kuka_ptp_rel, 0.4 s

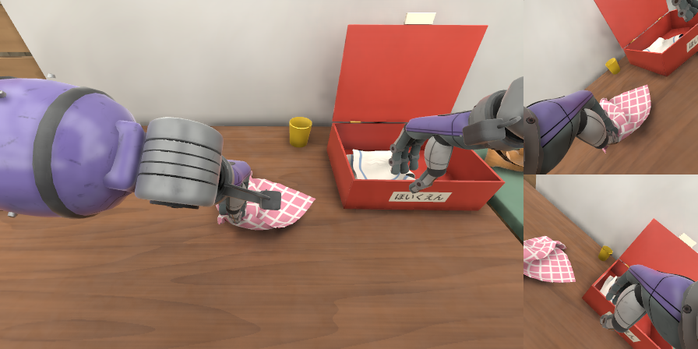R joints 146 74 -108 127 -110 63 -131, 491 -240 156, 0 0 -100, 98 18 0, 28, tips 15 26 124, 21 68 125, 4 68 125, -13 69 121. L joints 127 37 -99 130 50 -81 90, 465 42 94, 0 0 -100, -99 14 0, 0, tips 14 -38 125, 20 -50 126, 3 -49 126, -12 -47 122. Torso joints 328. Base. Head 0 43. Camera 196 0 434, 73 0 -68, 0 -100 0

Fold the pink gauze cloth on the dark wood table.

R: PTP_REL {A1 -0.76, A2 -3.74, A3 0.55, A4 -0.95, A5 -0.85, A6 0.28, A7 3.11}
L: PTP_REL {A1 1.03, A2 6.97, A3 -1.75, A4 1.37, A5 -0.29, A6 4.29, A7 -4.52}
SET_torso({t1 -1.3})
